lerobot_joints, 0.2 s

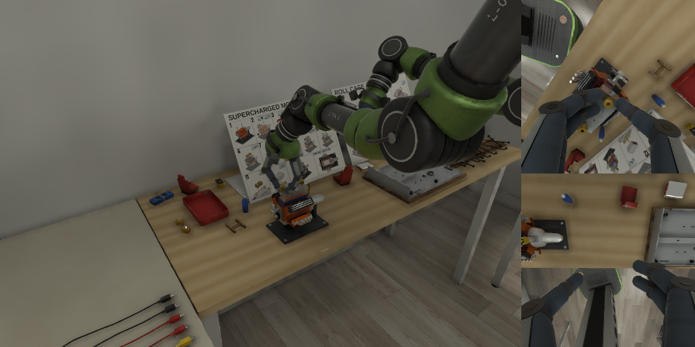R joints 18 -3 104 41 -102 94, 444 -267 1011, 0 0 -100, -24 -97 0, 65, tips 0 -42 145, 12 40 146, -12 40 146. L joints -32 18 67 -32 -60 -124, 564 -19 942, -2 0 -100, 97 26 -2, 17, tips 0 18 145, 12 -16 147, -12 -17 147. Torso joints 837. Base. Camera 114 616 1421, 55 -67 -50, -78 -62 -3
{"right_j1.pos": 18.2, "right_j2.pos": -2.7, "right_j3.pos": 104.4, "right_j4.pos": 40.7, "right_j5.pos": -101.6, "right_j6.pos": 94.3, "right_grip.pos": 51, "right_thumb_x.pos": 0.0, "right_thumb_y.pos": -41.8, "right_thumb_z.pos": 145.1, "right_index_x.pos": 11.5, "right_index_y.pos": 40.3, "right_index_z.pos": 146.4, "right_middle_x.pos": -11.5, "right_middle_y.pos": 40.0, "right_middle_z.pos": 146.3, "left_j1.pos": -31.6, "left_j2.pos": 18.1, "left_j3.pos": 67.0, "left_j4.pos": -31.9, "left_j5.pos": -60.0, "left_j6.pos": -123.5, "left_grip.pos": 14, "left_thumb_x.pos": 0.0, "left_thumb_y.pos": 17.8, "left_thumb_z.pos": 145.0, "left_index_x.pos": 11.5, "left_index_y.pos": -16.2, "left_index_z.pos": 146.5, "left_middle_x.pos": -11.5, "left_middle_y.pos": -17.2, "left_middle_z.pos": 146.6, "t1.pos": 837.2, "forward.pos": 0.0, "left.pos": 0.0, "turn_left.pos": 0.0}

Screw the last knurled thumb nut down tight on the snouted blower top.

{"right_j1.pos": 18.2, "right_j2.pos": -2.6, "right_j3.pos": 104.3, "right_j4.pos": 40.7, "right_j5.pos": -101.6, "right_j6.pos": 94.3, "right_grip.pos": 52, "right_thumb_x.pos": 0.0, "right_thumb_y.pos": -42.0, "right_thumb_z.pos": 145.1, "right_index_x.pos": 11.5, "right_index_y.pos": 40.7, "right_index_z.pos": 146.4, "right_middle_x.pos": -11.5, "right_middle_y.pos": 40.3, "right_middle_z.pos": 146.3, "left_j1.pos": -33.8, "left_j2.pos": 25.7, "left_j3.pos": 55.4, "left_j4.pos": -40.7, "left_j5.pos": -79.7, "left_j6.pos": -88.3, "left_grip.pos": 14, "left_thumb_x.pos": 0.0, "left_thumb_y.pos": 17.9, "left_thumb_z.pos": 144.9, "left_index_x.pos": 11.5, "left_index_y.pos": -16.4, "left_index_z.pos": 146.1, "left_middle_x.pos": -11.5, "left_middle_y.pos": -17.0, "left_middle_z.pos": 146.3, "t1.pos": 837.2, "forward.pos": 0.0, "left.pos": 0.0, "turn_left.pos": 0.0}
